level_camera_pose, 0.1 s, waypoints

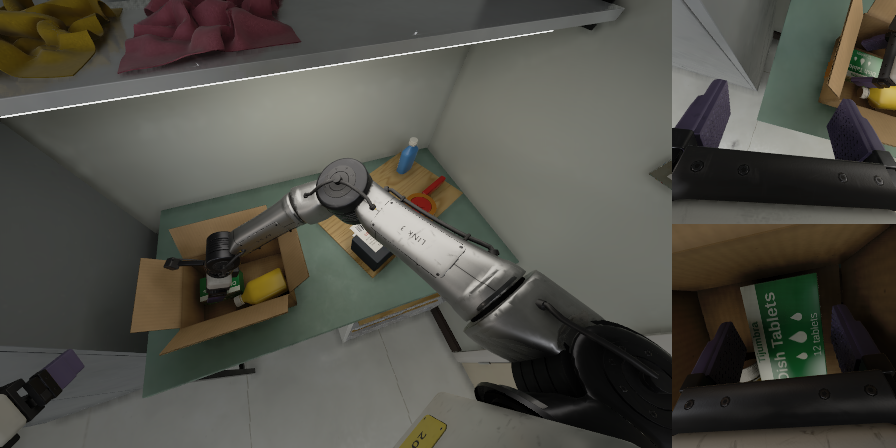R -343 627 193, -47 87 -16, -31 0 95, 82. L -465 414 -25, -30 74 60, 90 0 45, 94. Base. Camera 698, 0 85 53, 100 0 0
R414657298453587484469500595082 L384604244470574560590500545094 B500500500

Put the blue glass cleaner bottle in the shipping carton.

R416644297453587484468500595082 L384604244471575560590499544094 B500501500
